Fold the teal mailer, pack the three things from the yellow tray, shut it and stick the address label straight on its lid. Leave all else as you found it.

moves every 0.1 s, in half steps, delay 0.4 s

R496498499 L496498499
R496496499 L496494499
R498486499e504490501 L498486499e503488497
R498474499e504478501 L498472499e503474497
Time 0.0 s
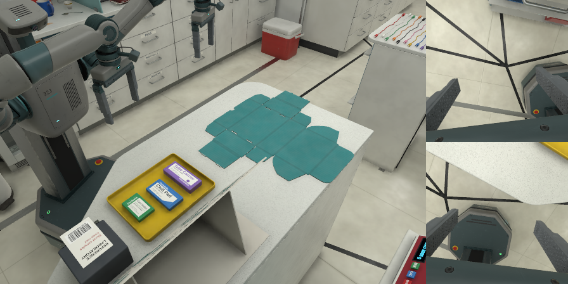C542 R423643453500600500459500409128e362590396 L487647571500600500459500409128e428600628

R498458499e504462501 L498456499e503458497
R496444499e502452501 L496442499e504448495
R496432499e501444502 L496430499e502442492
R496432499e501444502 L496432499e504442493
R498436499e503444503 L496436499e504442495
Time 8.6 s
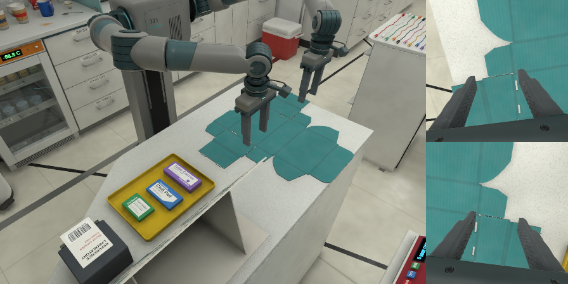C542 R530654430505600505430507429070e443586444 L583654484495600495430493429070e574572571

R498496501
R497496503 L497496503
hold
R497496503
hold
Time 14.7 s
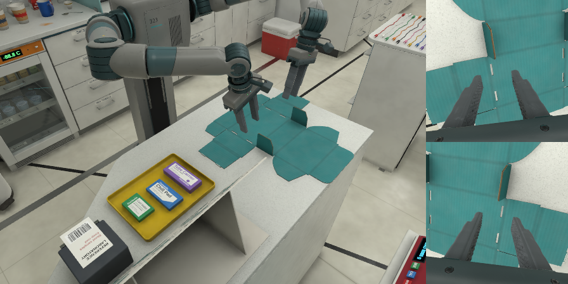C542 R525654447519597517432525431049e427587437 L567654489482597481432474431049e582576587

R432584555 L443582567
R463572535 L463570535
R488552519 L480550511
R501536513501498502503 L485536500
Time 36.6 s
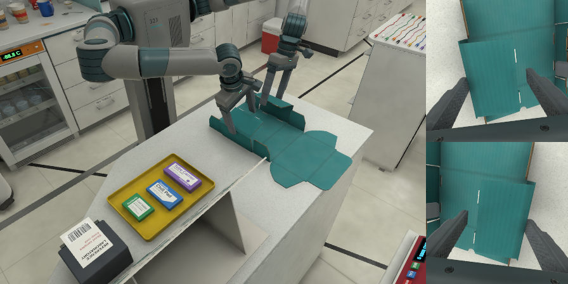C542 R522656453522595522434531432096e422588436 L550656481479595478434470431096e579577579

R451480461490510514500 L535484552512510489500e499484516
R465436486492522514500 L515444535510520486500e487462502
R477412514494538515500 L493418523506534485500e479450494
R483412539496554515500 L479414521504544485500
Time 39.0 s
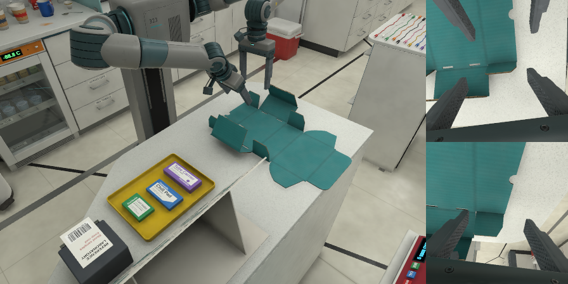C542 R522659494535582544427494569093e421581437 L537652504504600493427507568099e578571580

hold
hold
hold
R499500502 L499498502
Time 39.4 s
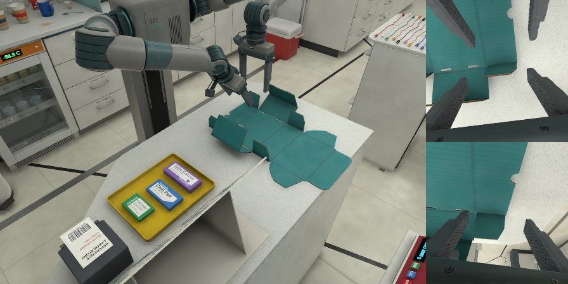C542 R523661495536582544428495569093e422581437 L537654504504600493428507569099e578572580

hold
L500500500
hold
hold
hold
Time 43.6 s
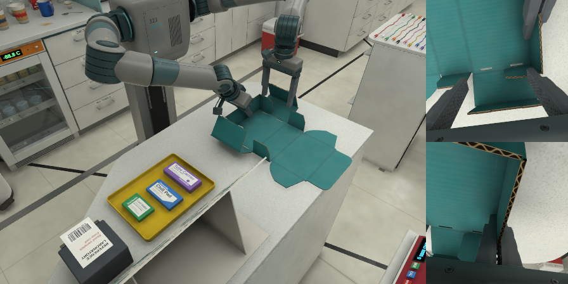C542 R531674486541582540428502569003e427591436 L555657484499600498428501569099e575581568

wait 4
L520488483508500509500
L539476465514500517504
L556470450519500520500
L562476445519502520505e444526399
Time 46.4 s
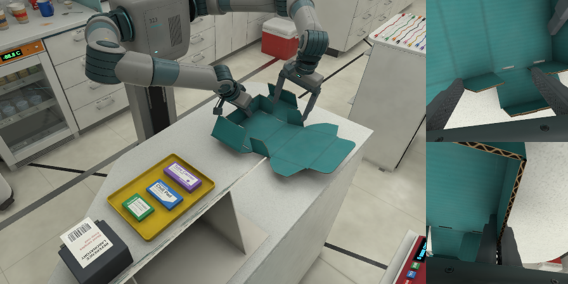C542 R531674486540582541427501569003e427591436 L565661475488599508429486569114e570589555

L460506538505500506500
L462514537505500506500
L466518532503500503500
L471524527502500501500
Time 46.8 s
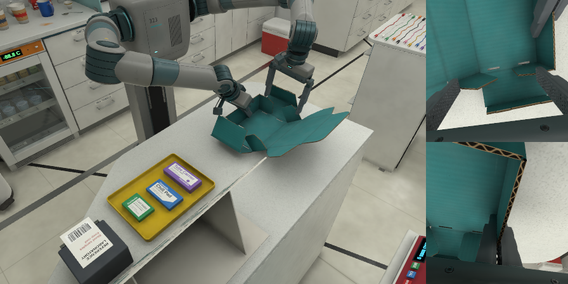C542 R531674486540582541427501569003e427591436 L559657480491599505428490569128e573584562

L479528521499500498500
L485532515493500494500
L493536510489500488500e508500517
L496540507485500485500
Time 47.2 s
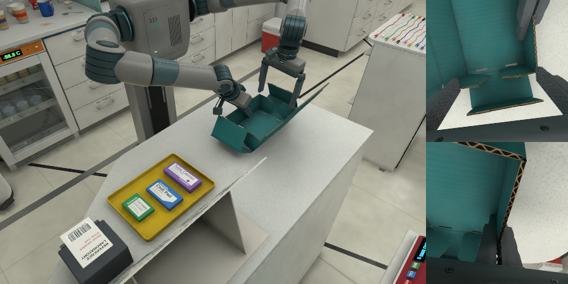C542 R531674486540582541427502569003e427591436 L554656485492600504428492569127e575582566

L499540502487500486500
L502538499491500489491
L504534499
L502530501501500502500
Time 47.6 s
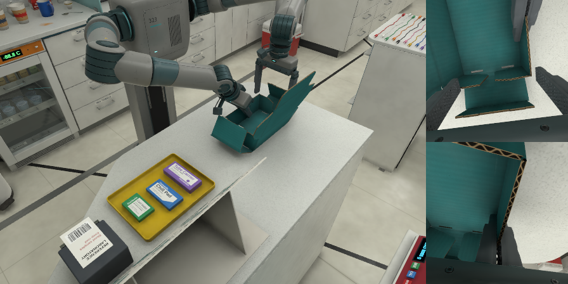C542 R531674486540582540428502569003e427591436 L551657488499600497428501569127e576580570

hold
hold
hold
R499508504 L504526501507500506500
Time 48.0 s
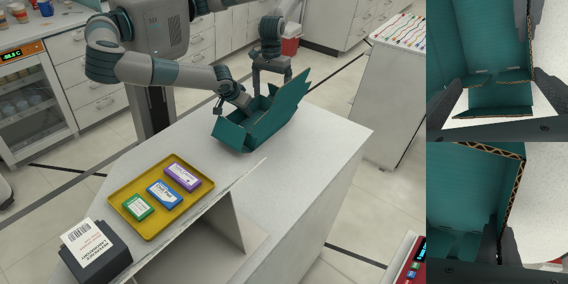C542 R531674486540582540428502569003e427591436 L551660487509599487429516568119e577578573

R496488501501502502510
R480448484501502502508
R464404465500502500508e442452492
R451374446497498497500e420442489
R444374436491490493507e411444491
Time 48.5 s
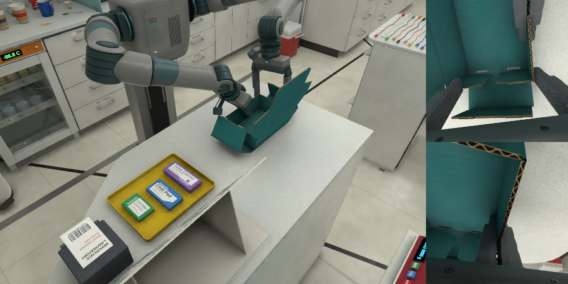C542 R531674486540582541428501569003e427591436 L551660487510599487429516568119e577578573

R440394427476474483500
R438416420458458471516
R435434415445446461500
R438440411439440458518
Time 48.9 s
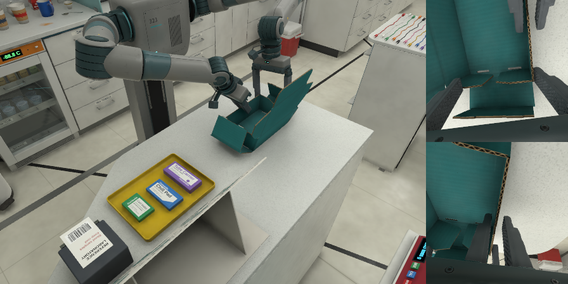C542 R526663482540582540428501569019e420586435 L552660487510599486429517568119e577578573

R436444411437438457500
R440444412436438456518e387516496
R439462414436438456500e386530498
R443486417436438456514e385544500
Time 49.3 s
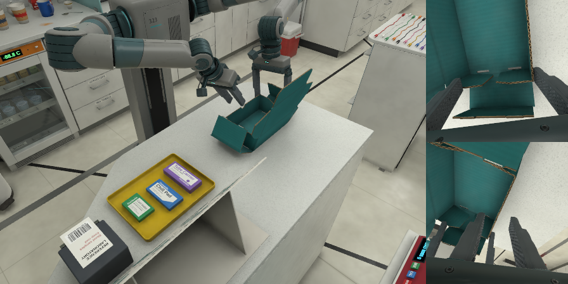C542 R517647470544583533418523553042e404580434 L552660487510599486429517568119e577578573

R446520420436438456500e389566501
R453546424437440457509e397578504
R466568436443446461500
R488580455452454465506
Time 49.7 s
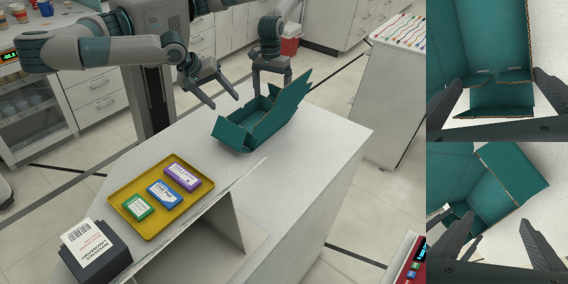C542 R507639456555581521417554511078e385582433 L552660487510599486429517568119e577578573

R529594486467468476500
R563600514
R572570533
R561528541499498496500e562504489
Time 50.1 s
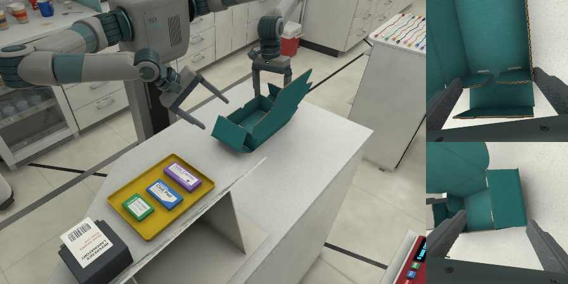C542 R498644444568572515435568465101e368593434 L552660487510599487429517568119e577578573

R542492535504500495500
R529474529507502491500
R525470528511500491500
R527468529512500489497
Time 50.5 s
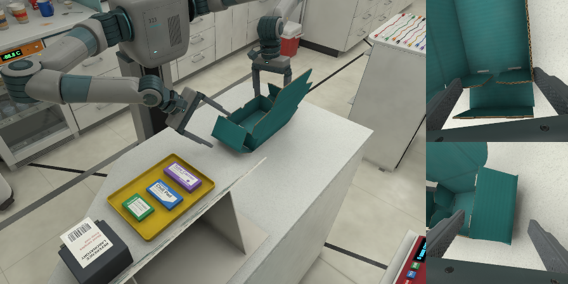C542 R505658443573567515449567447107e372602432 L552660487511599487429517568119e577578573

R530472532513500489500
R532476532514500487497
R529486529512500489500
R526500526509500492489
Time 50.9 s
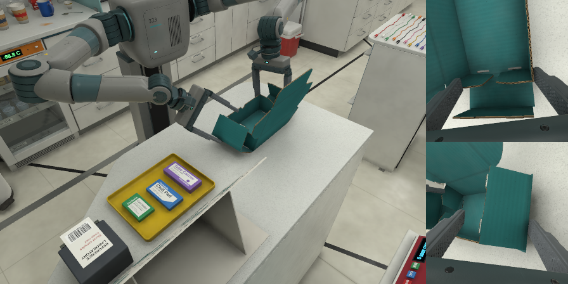C542 R510656448575564517451571449107e376601431 L552660487511599486429517568119e577578573

R514516517500500500500
R505528506491500510479
R500534500479500521500e538468498
R499532498468500530486e556448500
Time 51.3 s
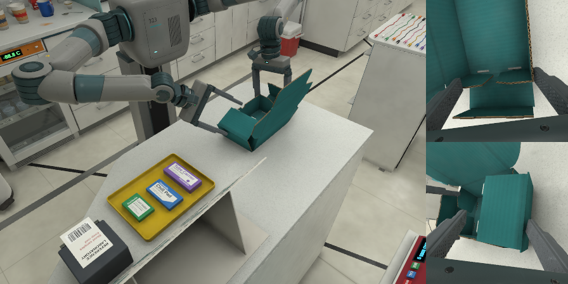C542 R515652453579558521456577454101e378603431 L552660487511599486429517568119e577578573

R501530498460500536500e572432502
R502528499455500541493
R501530498452500544500
R499530496449500548492
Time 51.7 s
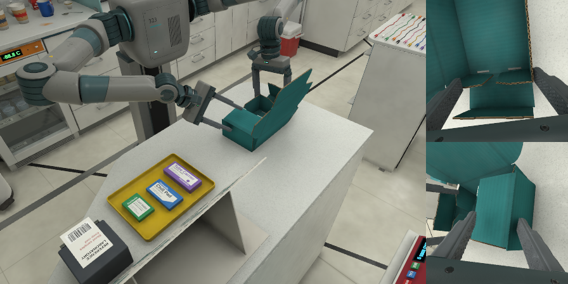C542 R516655454577561519453574452069e381602431 L552660487511598486429517568119e577578573

R496532493449502548500
R493532490451502548490
R489530487454502545500e619440534
R486532483459502542490e608450535
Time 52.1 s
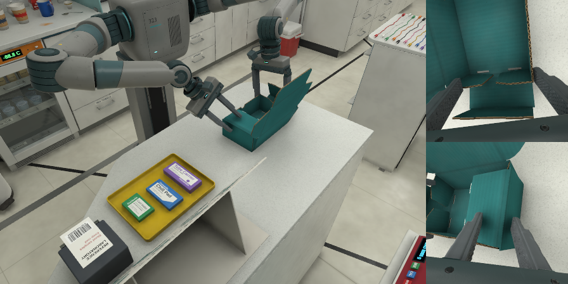C542 R516659454563578504441551438049e393591431 L552660487511598486429517568119e577578573

R485538481470502531487
R485540481481502522490
R485546481490502514490
R485550481495502511490
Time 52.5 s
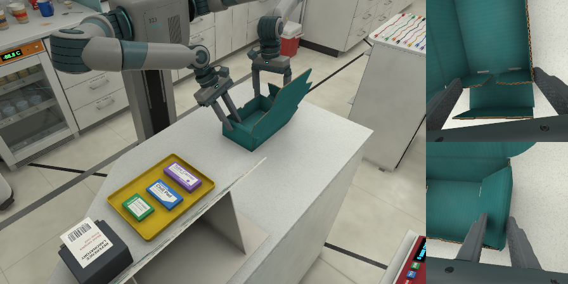C542 R515661454543588482432519429032e410581435 L552660487510598486429517568119e577578573

R485550481497502510490
hold
hold
hold
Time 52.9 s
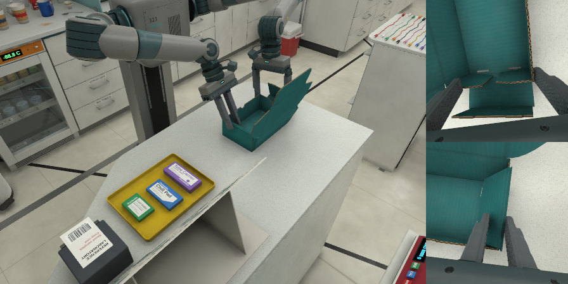C542 R515662454535590472431504428025e419576438 L552660487510598486429517568119e577578573

hold
hold
R495524490511500497500
R502502499523500486510
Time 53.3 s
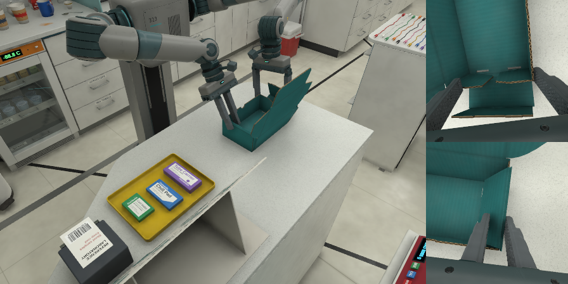C542 R515662454535589472431504428024e419576438 L552660487510598485429517568119e577579573

R502496499523500486503 L498524501
R502496499515500490500 L495526503509500507496
R502494501507500496504 L494526507
L493526510508500509493
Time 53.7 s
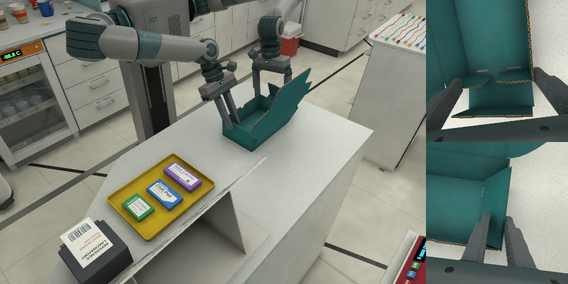C542 R515662453536589473431505428024e418577437 L552660487510598486429517568119e577579573

L492526512
R499498502 L495522509506500508494
hold
hold
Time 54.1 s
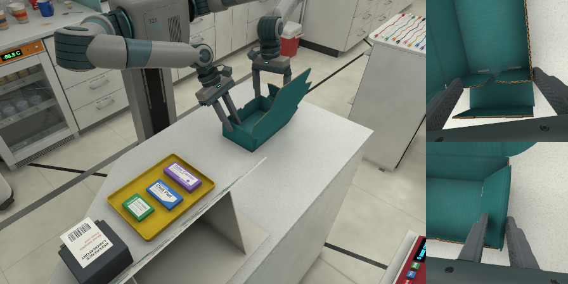C542 R515662453542589482432518429033e411580435 L552660487511598486429518568117e577578573

hold
hold
hold
hold
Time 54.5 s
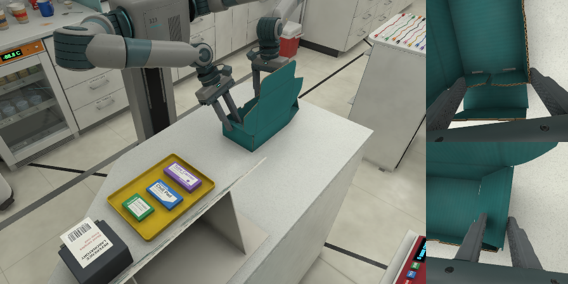C542 R515661453542589483432518429034e411580435 L551661488510599487429516568105e577578573

R501502502
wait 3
R504502499 L503518503
R507502498 L503518503507500506497
R506508495498502501500
R506512495495502503497 L503518503
R501516496492500506500
R501520496489500509496
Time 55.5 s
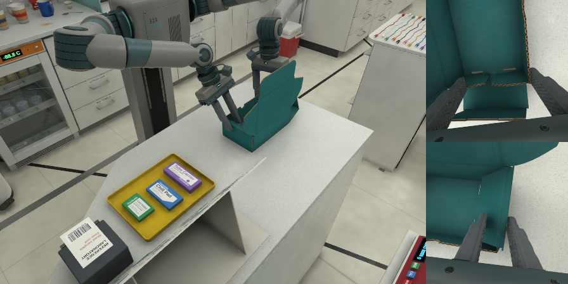C542 R515662453542589482432518429034e411580435 L551661488509599487429516568105e577578574

R496522493483500516500
R494520492480500519490e555478520 L503520505505498504497
R492516491483500516500e545482517
R493514494488500511491
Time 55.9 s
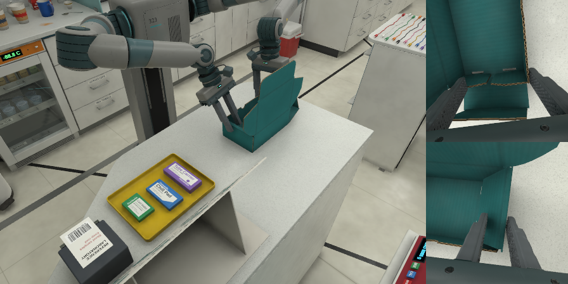C542 R516662453541589480432516429032e413580435 L551661488509599487429516568103e577579573

R493516494494500505481
R492520491
hold
R493522494
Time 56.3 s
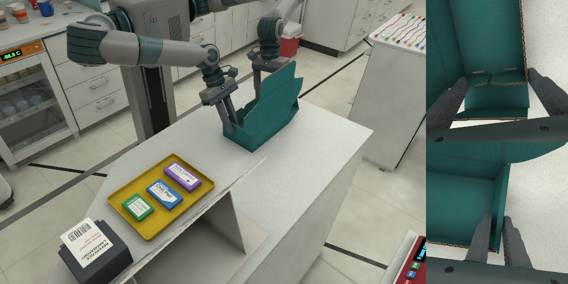C542 R515666452533590473431503428019e419577438 L551661487510599487429516568101e577578573

hold
hold
R499510498
R503502503496502505510
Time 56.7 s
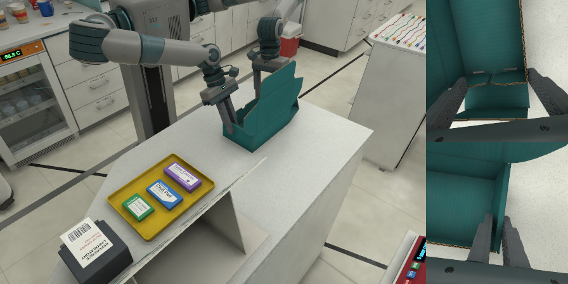C542 R515666452533590472431503428015e420577438 L551661487510599486429516568101e577579573

R503510503496502505505
R505518504497500503505 L501518504507498506500
R503518505
R499518502
R495514496 L499518504507500506500
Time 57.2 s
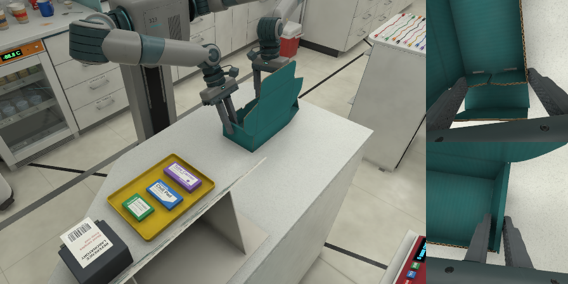C542 R515666452532590472431502428025e420577438 L551661487510599486429516568101e577579573

R492508491499500502483
R492502491
R490500491
hold
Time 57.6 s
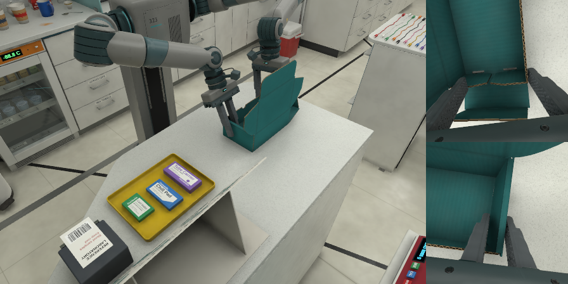C542 R515669452531590471431500428025e422579438 L551661488510599487429516568101e577578573

hold
R496498499499500502495
R496500499500500500495
R498500499500500500495
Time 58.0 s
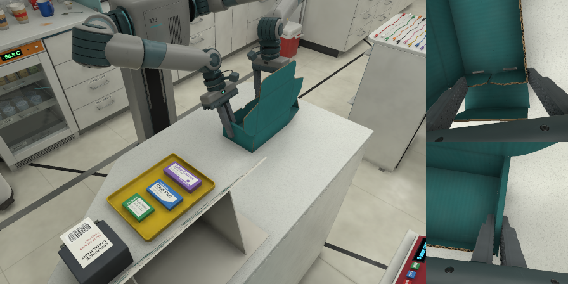C542 R515670451531590471431501428009e421579437 L551661487509599487429516569101e577578573

R498498499500500500500
hold
hold
L500506508
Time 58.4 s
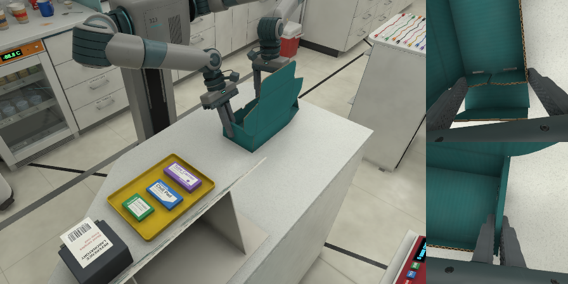C542 R514670451531590471431500428008e421579437 L551661487509599487429516569101e577578573

R498498499499500502500 L493490509507498506508
R498498499498500501500 L481460501506492508500
L467432486503482511470e480468482
R498498501497500503500 L453422461498460520500e474470468
L445430438496438530460e471480456
R499500504497498503500 L445446424495422538463e473496450
R499502502497500503500 L445458416494414542460e475506449
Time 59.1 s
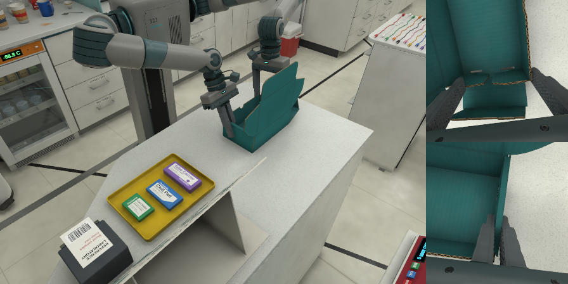C542 R515670451531590470431500428008e421579438 L550660488508599488428514568109e577578573

L447476410494412542466e478516452
L450492406494410542486e481526451
L453504403492412541500e482530453
L458512400492412541500e484534456
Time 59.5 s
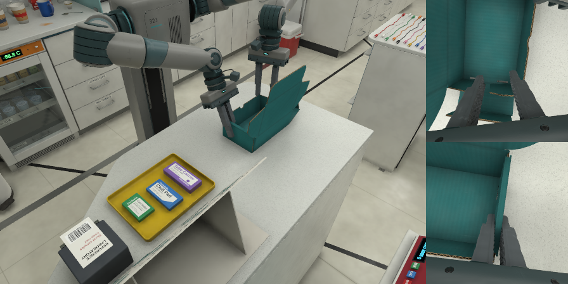C542 R514669451530590469431499428009e422579438 L543649480498599488411503546042e573574568

L460514399492412541500e483532458
L460516399492410541500e483530460
L461516397492410541500e479526458
L463518404491414539500e478522460
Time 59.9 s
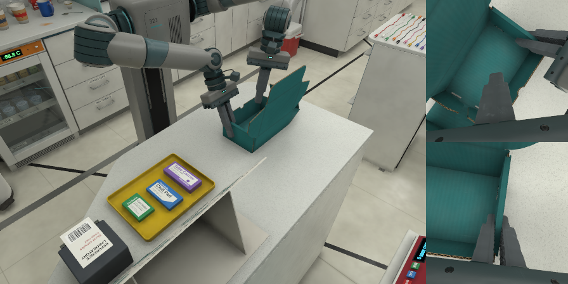C542 R514669451530590469430498428009e422579438 L535647466483597481402482499000e569576561

L474526430494438529500e484524468
L484532460495464517500
L496528486
hold
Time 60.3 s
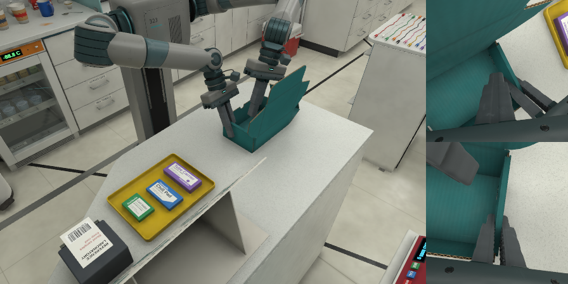C542 R514670451530590469430498428009e422579438 L528649449474591467419461456000e566580554

L499506502
hold
hold
hold
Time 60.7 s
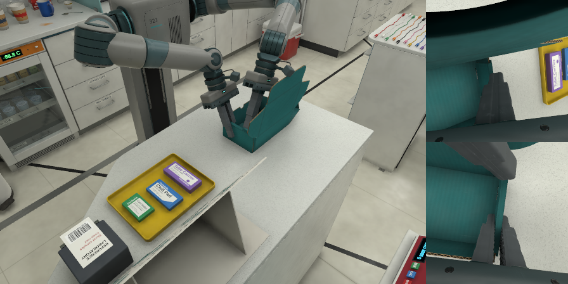C542 R514670451530590469430498428009e422579438 L525654440473587458440451437000e564582551

hold
hold
L499496504
L498496506
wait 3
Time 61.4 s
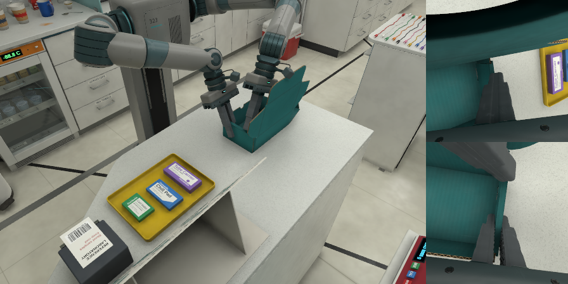C542 R514670451530590469430499428009e422579438 L525655440473586457440450437000e565583551

L499498502
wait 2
R499498502497498503507 L499510502
L499522504
L501532504
R499500502499500502507 L501534504
